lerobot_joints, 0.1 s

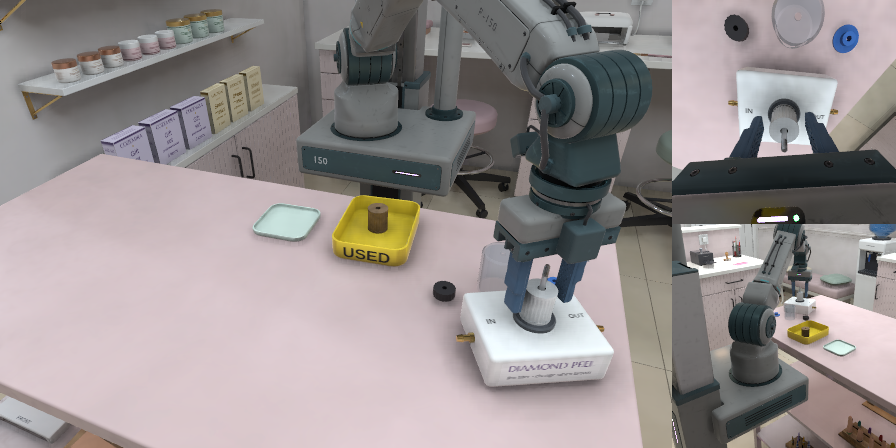R joints -30 52 15 62 -13 68 7, 580 402 88, 0 0 -100, -61 80 0, 52. Torso joints 515. Base. Camera 1031 366 445, -76 -36 -54, -40 92 -4
{"j1.pos": -30.3, "j2.pos": 52.0, "j3.pos": 14.9, "j4.pos": 61.6, "j5.pos": -12.5, "j6.pos": 67.8, "j7.pos": 7.1, "grip.pos": 47, "t1.pos": 514.6, "forward.pos": 0.0, "left.pos": 0.0, "turn_left.pos": 0.0}

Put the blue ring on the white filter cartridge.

{"j1.pos": -30.3, "j2.pos": 51.8, "j3.pos": 14.9, "j4.pos": 61.4, "j5.pos": -12.5, "j6.pos": 68.2, "j7.pos": 7.1, "grip.pos": 47, "t1.pos": 514.7, "forward.pos": 0.0, "left.pos": 0.0, "turn_left.pos": 0.0}
